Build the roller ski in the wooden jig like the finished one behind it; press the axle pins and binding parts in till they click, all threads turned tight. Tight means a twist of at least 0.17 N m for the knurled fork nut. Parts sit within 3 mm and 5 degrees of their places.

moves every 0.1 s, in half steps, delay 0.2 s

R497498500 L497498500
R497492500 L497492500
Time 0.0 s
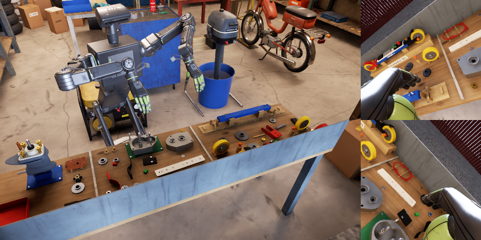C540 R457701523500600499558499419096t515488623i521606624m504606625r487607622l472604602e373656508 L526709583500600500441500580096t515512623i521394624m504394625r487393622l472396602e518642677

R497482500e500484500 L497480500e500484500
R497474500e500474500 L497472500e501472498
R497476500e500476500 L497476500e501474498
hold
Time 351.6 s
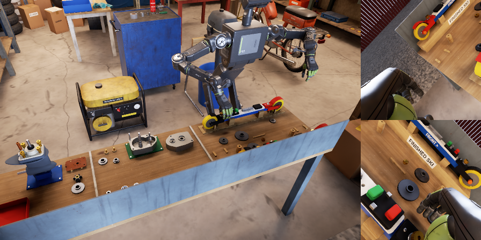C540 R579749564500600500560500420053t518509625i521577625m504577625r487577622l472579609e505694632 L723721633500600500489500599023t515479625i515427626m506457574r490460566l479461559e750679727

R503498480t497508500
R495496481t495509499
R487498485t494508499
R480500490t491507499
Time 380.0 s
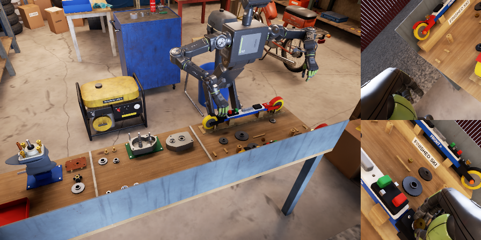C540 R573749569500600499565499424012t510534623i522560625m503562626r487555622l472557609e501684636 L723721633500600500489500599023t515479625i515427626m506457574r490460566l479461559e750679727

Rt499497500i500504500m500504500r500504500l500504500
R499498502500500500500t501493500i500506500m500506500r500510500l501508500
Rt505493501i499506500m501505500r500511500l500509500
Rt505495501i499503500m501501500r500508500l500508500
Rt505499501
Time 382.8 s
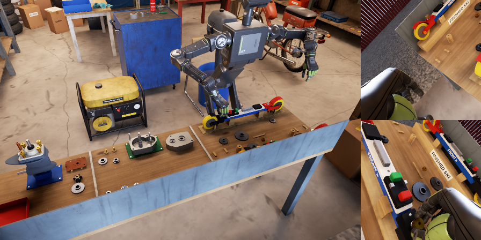C540 R572750568500600500583500445015t515533624i522563626m504562625r487556622l472559609e502686635 L723721633500600500489500599023t515479625i515427626m506457574r490460566l479461559e750679727

R500498503500526500500
R500498503500552500500t501517494i499489496m500495498
R500500503500562500500t503526490i498484495m500492497
R499500502500560500500t505527489i498483494
R497498500500538500500t507527489m501491496
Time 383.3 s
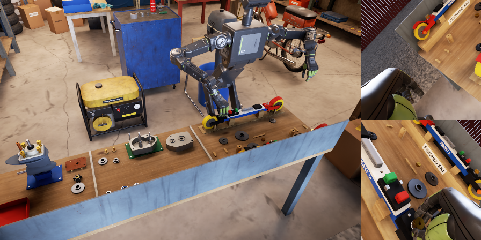C540 R572750569500600500568500426014t512534624i522563626m504562625r487556622l472558609e501684635 L723721633500600500489500599023t515479625i515427626m506457574r490460566l479461559e750679727

R498498499500516500500t509526489m501490496
Rt510530487i498481493m501489495
Rt511533484i498480492m501488495
R496498499499502502500t512537481i498478491m501487494
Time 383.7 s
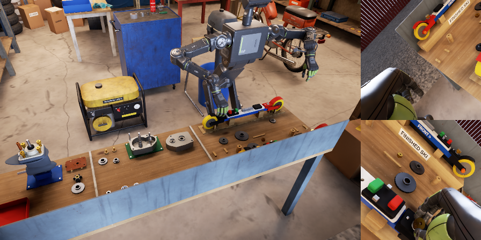C540 R573750569500600500549500413012t510534624i522562626m504563625r487556622l472558609e501686636 L723721633500600500489500599023t515479625i515427626m506457574r490460566l479461559e750679727

R496498499499516502500t513537481
R497498498500528500500t513536481
R497498498500522500500m501486494
hold
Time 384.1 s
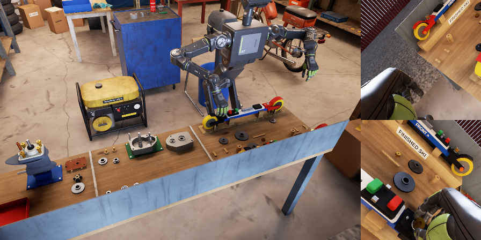C540 R573750569500600499543499410011t510535623i523561626m504563625r487556622l472558609e501687636 L723721633500600500489500599023t515479625i515427626m506457574r490460566l479461559e750679727

hold
R497498498500516500500t515536481i496478490
R497498498500528500500
R496498499500522500500
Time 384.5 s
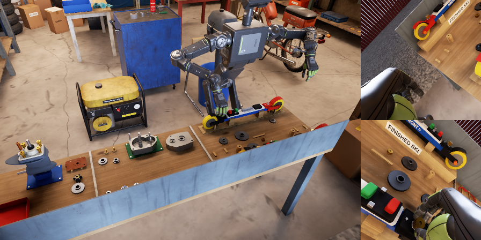C540 R573750569500600499536499407011t510536623i523561626m504563625r487556622l472558609e502689636 L723721633500600500489500599023t515479625i515427626m506457574r490460566l479461559e750679727

hold
R500500503502502501500t512537480m501492496
hold
Ri505474490m501493497l497500500
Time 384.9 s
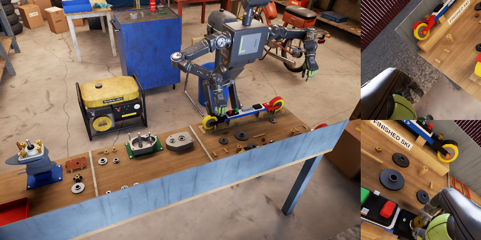C540 R572749568500600499524499403011t514535624i515564625m504558624r488556622l473558609e503692635 L722721633500600500489500599023t515479625i515427626m506457574r490460566l479461559e750679727

R500498503501504498500
R503498502501516498500
R504500501500528497500
R503498500498522499500
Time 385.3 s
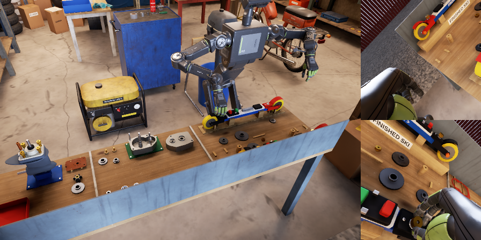C540 R572749569499600499521500402008t515536623i531560625m504558624r488555621l473558609e503693635 L722721633500600500489500599023t515479625i515427626m506457574r490460566l479461559e750679727

Rt506534481i488484493l500500501
hold
R501498498t508533483m500490496 L500498500
R498498499501504498500t511532483i494475489
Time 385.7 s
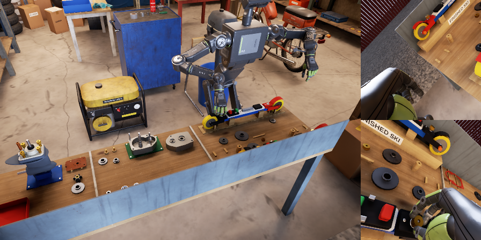C540 R572749569500600499510499400008t511538622i528561626m504561625r487556622l472558609e505697635 L723721633500600500489500599023t515479625i515427626m506457574r490460566l479461559e750679727

R498498499501516498500
R501498498500526500500i500471488m501492497l497501500
R503498500500520500500t510534482i505469487m501495498r500501500l495502500
hold
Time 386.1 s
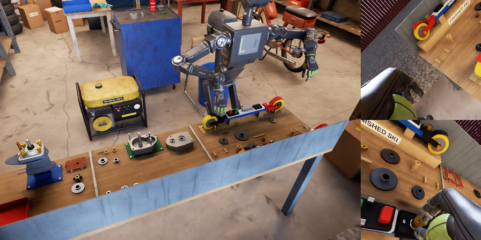C540 R572749569500600499502499400009t511537623i515565626m503557624r488555621l474557609e506700634 L723720633500600500489500599023t515479625i515427626m506457574r490460566l479461559e750679727

R503498500501502498500
Ri501471487r499502501l495502501
Rt507527488i500477491m500498499l497502501
R502498501t502509497i501492498m500499500r500501500l499500500
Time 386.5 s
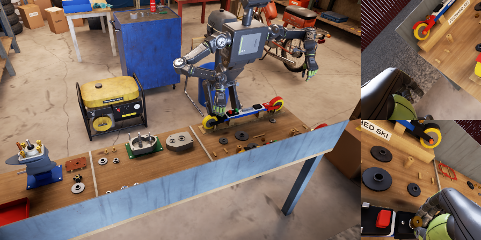C540 R572749569500600499495499400008t511537623i519565626m504556623r488555621l472558609e507701634 L722720633500600500489500599023t515479625i515427626m506457574r490460566l479461559e750679727

R500498500500500500500t500499500i500501500m500501500l500501500
Rt500497500i500503500m500504500r500504500l500503500
R500498500t500496500i499505500m500506500r500506500l499506500
Rt502489500i501508499m500513501r500510500l499512500
Rt504488500i501504499m500512501r500516501l500511500
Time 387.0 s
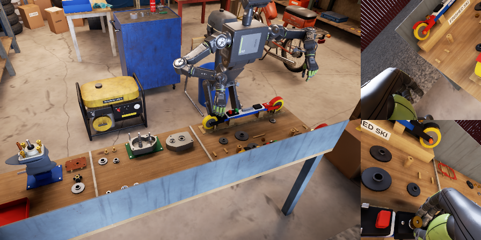C540 R572749568499600499495499400014t511534623i519567626m504558623r488556621l473559609e507701634 L723720633500600500489500599023t515479625i515427626m506457574r490460566l479461559e750679727

Rt504492501i502500499m500507501r500514501l499511500
R497500500t502498501i501497500m500501501r500514501l500512500
Rt501501501l500510500
Rr499509501
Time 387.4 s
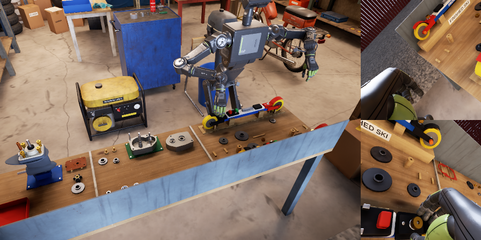C540 R572749569499600499495499400033t514523624i520572625m504570625r488568620l473570609e507701634 L723721633500600500489500599023t515479625i515427626m506457574r490460566l479461559e750679727

R496502499501496498500t500501500r499501501l499498500
R497500498501472498500t501510498i500495499m500498499r499497501l499494500
R500500497501448498500t502522494i500489497m500495498r499496501l499493500
R501498498501436498500t503532488i500484495m500492497
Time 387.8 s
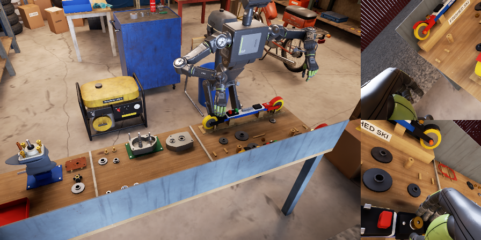C540 R572749569500600499499499400030t515524624i521570625m504569625r488572620l473576609e506699634 L723721633500600500489500599023t515479625i515427626m506457574r490460566l479461559e750679727

R500498500500434500500i500486496m500493498r500494500l500493500
R498496499500434500500t499490502i500503501m500503502r500499500l500499500
R500496497500434500500t498487503
R500498497498434499500t496486503i499503501m501505502
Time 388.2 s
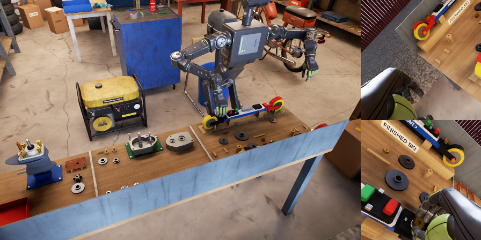C540 R572749569499600500543500410013t517536622i521565624m504564623r487566621l473568609e501686635 L722720633500600500489500599023t515479625i515427626m506457574r490460566l479461559e750679727

R498500499498434499500t498493502m500502501
R498500499500434500500t500501500i500500501
R500502500501438498500i500499500m500499500
R502500501500460497500
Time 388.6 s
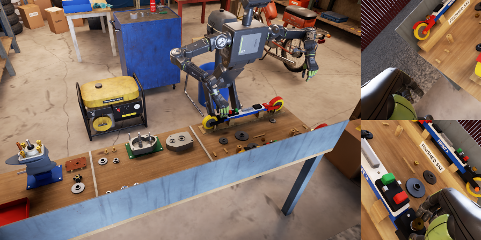C540 R572749568499600499581501441031t514523625i521569626m504568626r487568621l473570609e502687634 L723721633500600500489500599023t515479625i515427626m506457574r490460566l479461559e750679727

hold
hold
Rt500501500
Rt500506500i500494500m500494500r500496500l500495500
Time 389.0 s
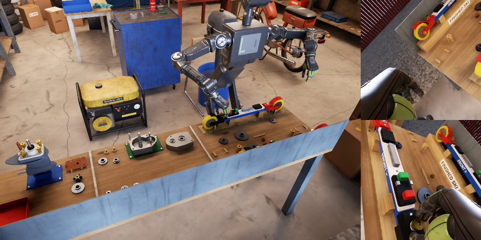C540 R572750568500600500592500461027t515526625i521567626m504567626r487568621l473570609e504690633 L723721633500600500489500599023t515479625i515427626m506457574r490460566l479461559e750679727

hold
Rt500506500i500494500m500494500r500495500
Rt500505500i500499500m500494500r500495500l500496500
Rt500500499m500494499l500496500
Rt500503499i500496499m500499499r500493500l500493500
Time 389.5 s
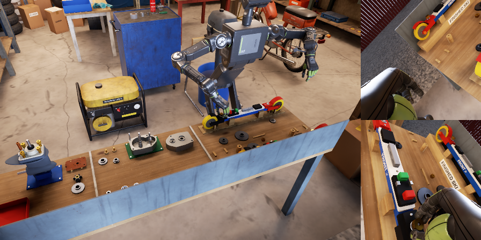C540 R572749568500600500592500461017t515530625i521563626m504562626r487563621l473565609e503690633 L723721633500600500489500599023t515479625i515427626m506457574r490460566l479461559e750679727

Rt501509497i500493498m500499498r500494500l500494500
Rt501513497i500491498m500498499
Ri500492498m500497499
hold
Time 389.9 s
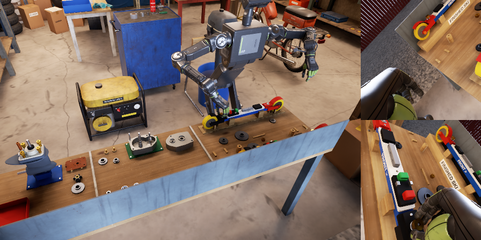C540 R573750568500600500592500461016t515531624i521563626m504561625r487556621l473558609e503690633 L723721633500600500489500599023t515479625i515427626m506457574r490460566l479461559e750679727

hold
hold
R498500503499526502500t502519494i499488496m500495498
R499500504500554503500t503529488i499482493m501492496
R499498504500566500500t505535483i498478491m501490495e487474513
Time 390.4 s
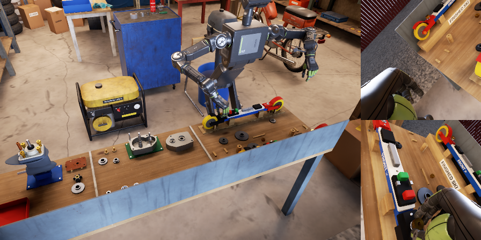C540 R572750568500600499589500454014t515532624i522563626m504560625r487555621l473557609e503688634 L723721633500600500489500599023t515479625i515427626m506457574r490460566l479461559e750679727

R499498504500568500500m501489495e493504515
R500498503500570500500t508530486i498480492e502534514
R498498499498550499500t512534484i499477491m501486494
R497498498498522499500t515537481i498476490m501484493
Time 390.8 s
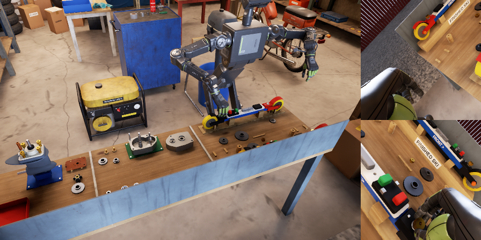C540 R573750569499600500557500418012t508535623i521561626m504562626r487555621l473557609e501688637 L723720633500600500489500599023t515479625i515427626m506457574r490460566l479461559e750679727

Rt517541477i496475488m501483492
R500496500
Ri492476487
Rt517540476
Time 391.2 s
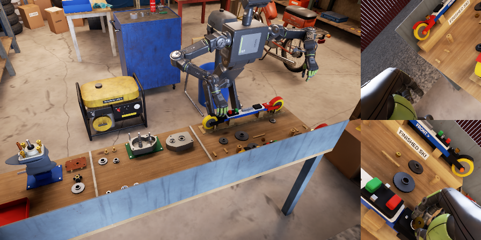C540 R572750568500600499549499413010t508536623i524561626m505561625r487555621l473557609e501690637 L722720633500600500489500599023t515479625i515427626m506457574r490460566l479461559e750679727

R499498502502506501500
R499496502500518500500t519541475
R500496503499524502500
Rt520540476i495472487m500484492
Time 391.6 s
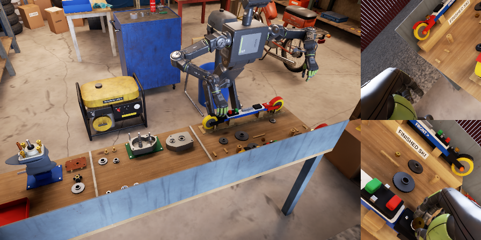C540 R572750568500600500544499410010t508536623i524561625m505561626r487555621l473557609e502691637 L723720633500600500489500599023t515479625i515427626m506457574r490460566l479461559e750679727

R500496500
R500496500500502500500
Rt522540475i495472486
hold
